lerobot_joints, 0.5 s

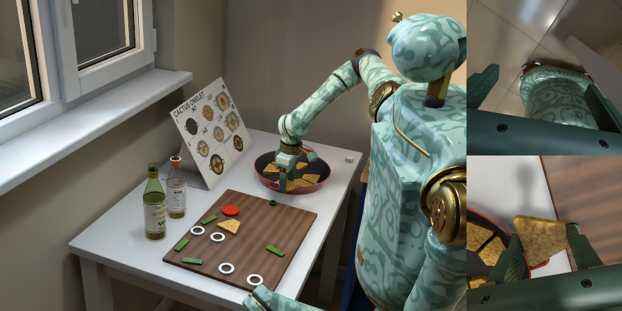R joints 29 96 -62 117 91 -61 72, 285 -474 839, 1 0 -100, 46 89 0, 55. L joints 7 -2 -12 98 40 -122 53, 377 165 709, 0 0 -100, 0 -100 0, 110. Torso joints 336. Base. Camera 442 931 1662, 1 -89 -46, -100 -4 4
{"right_j1.pos": 29.3, "right_j2.pos": 96.2, "right_j3.pos": -62.2, "right_j4.pos": 117.4, "right_j5.pos": 91.1, "right_j6.pos": -60.9, "right_j7.pos": 72.0, "right_grip.pos": 50, "left_j1.pos": 7.2, "left_j2.pos": -2.4, "left_j3.pos": -11.6, "left_j4.pos": 97.6, "left_j5.pos": 39.8, "left_j6.pos": -121.9, "left_j7.pos": 53.3, "left_grip.pos": 100, "t1.pos": 336.5, "forward.pos": 0.0, "left.pos": 0.0, "turn_left.pos": 0.0}

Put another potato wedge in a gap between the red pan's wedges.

{"right_j1.pos": 26.2, "right_j2.pos": 104.8, "right_j3.pos": -71.5, "right_j4.pos": 102.7, "right_j5.pos": 107.3, "right_j6.pos": -43.3, "right_j7.pos": 56.9, "right_grip.pos": 48, "left_j1.pos": 7.2, "left_j2.pos": -2.4, "left_j3.pos": -11.6, "left_j4.pos": 97.6, "left_j5.pos": 39.7, "left_j6.pos": -121.9, "left_j7.pos": 53.3, "left_grip.pos": 100, "t1.pos": 336.5, "forward.pos": 0.1, "left.pos": 0.1, "turn_left.pos": 0.0}
